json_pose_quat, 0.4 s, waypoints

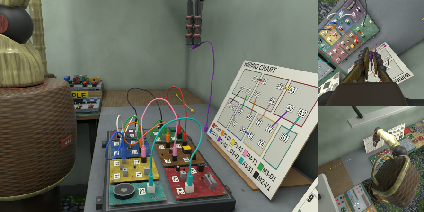R 598 134 1151, -2 0 -100, 20 98 -1, 11. Base. Camera 711 -701 1160, -25 93 -26, 96 26 1
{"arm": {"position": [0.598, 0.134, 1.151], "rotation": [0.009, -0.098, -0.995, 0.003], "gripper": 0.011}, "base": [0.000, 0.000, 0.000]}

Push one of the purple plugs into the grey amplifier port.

{"arm": {"rotation": [0.010, -0.101, -0.995, 0.002], "gripper": 0.008}}
